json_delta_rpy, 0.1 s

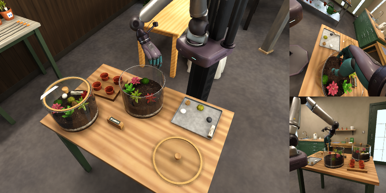R 413 27 256, -5 -6 -100, -8 99 -6, 28, tips 15 17 124, 15 77 125, 6 44 74, -10 40 66, -22 39 59. Base. Camera 924 678 930, -36 -55 -75, -81 59 -4

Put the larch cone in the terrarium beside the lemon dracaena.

{"arm": {"position": {"x": -10.9, "y": 19.1, "z": -4.9}, "rotation": {"roll": 0.1, "pitch": -1.6, "yaw": -1.9}, "grip": 0.30, "thumb": {"thumb_x": 0.1, "thumb_y": -1.3, "thumb_z": 0.1}, "index": {"index_x": 0.0, "index_y": 2.3, "index_z": 0.0}}}
